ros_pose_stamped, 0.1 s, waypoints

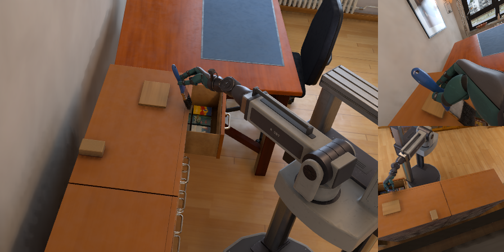R 95 -700 142, 71 -58 -39, -63 -78 0, 17, tips 15 27 125, 20 58 122, 4 59 122, -8 29 71, -17 31 62. Camera 1129 422 1360, -50 -51 -70, -76 64 9
pose: {position: {x: 0.0949, y: -0.6995, z: 0.1420}, orientation: {x: 0.786, y: -0.280, z: 0.519, w: 0.183}}
gripper: {position: 0.0169}
thumb: {thumb_x: 0.0147, thumb_y: 0.0266, thumb_z: 0.1246}
index: {index_x: 0.0204, index_y: 0.0578, index_z: 0.1218}
middle: {middle_x: 0.0036, middle_y: 0.0591, middle_z: 0.1221}
ring: {ring_x: -0.0081, ring_y: 0.0291, ring_z: 0.0706}
little: {little_x: -0.0169, little_y: 0.0307, little_z: 0.0620}

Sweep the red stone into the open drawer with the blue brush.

pose: {position: {x: 0.1166, y: -0.7058, z: 0.1593}, orientation: {x: 0.810, y: -0.293, z: 0.479, w: 0.167}}
gripper: {position: 0.0021}
thumb: {thumb_x: 0.0169, thumb_y: 0.0483, thumb_z: 0.1186}
index: {index_x: 0.0201, index_y: 0.0456, index_z: 0.1177}
middle: {middle_x: 0.0041, middle_y: 0.0511, middle_z: 0.1182}
ring: {ring_x: -0.0083, ring_y: 0.0290, ring_z: 0.0695}
little: {little_x: -0.0159, little_y: 0.0310, little_z: 0.0628}
